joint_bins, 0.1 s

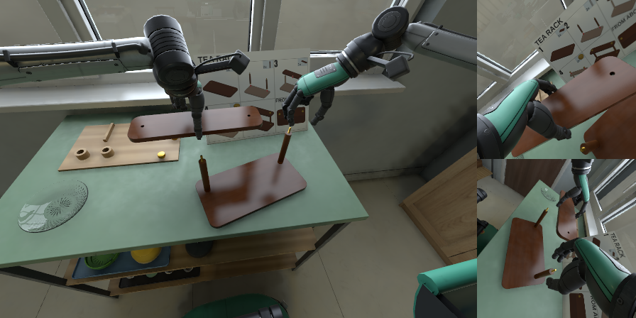R joints 111 71 -100 98 124 -68 -53, 486 -263 211, 0 0 -100, 27 96 0, 42, tips 14 18 125, 24 75 126, 7 75 126, -10 40 66, -22 40 59. L joints 108 27 -95 104 62 -79 80, 530 1 207, 1 -1 -100, -100 1 -1, 84, tips 15 3 124, 24 -96 125, 6 -96 125, -11 -43 56, -22 -42 51. Torso joints 245. Base. Head -11 41. Camera 135 -16 495, 65 -15 -75, -20 -98 3

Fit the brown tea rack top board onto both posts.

128 128 128 128 128 128 127 112 128 128 128 128 128 128 128 128 128 128 128 128 128 128 128 128 127 128 128 128 128 128 183 128 128 128 128 128 128 128 128 128 128 128 128 128 128 128 128 124 112 132 128 128
